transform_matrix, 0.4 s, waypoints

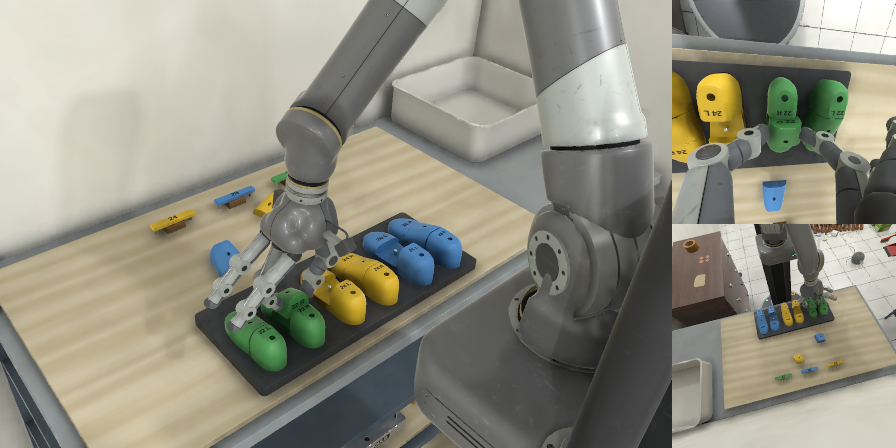R 444 118 90, 0 14 -99, 0 99 14, 37, tips 0 -30 175, 30 126 155, 0 30 177, -30 126 155. Base. Camera -168 576 781, 60 -54 -59, -64 -76 3
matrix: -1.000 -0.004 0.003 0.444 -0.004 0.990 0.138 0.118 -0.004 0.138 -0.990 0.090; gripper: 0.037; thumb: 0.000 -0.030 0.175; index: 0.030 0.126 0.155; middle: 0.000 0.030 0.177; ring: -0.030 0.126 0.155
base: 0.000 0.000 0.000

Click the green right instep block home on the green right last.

matrix: -1.000 0.012 0.014 0.440 0.014 0.988 0.153 0.114 -0.012 0.153 -0.988 0.087; gripper: 0.022; thumb: 0.000 0.005 0.160; index: 0.030 0.126 0.156; middle: 0.000 -0.023 0.148; ring: -0.030 0.126 0.156
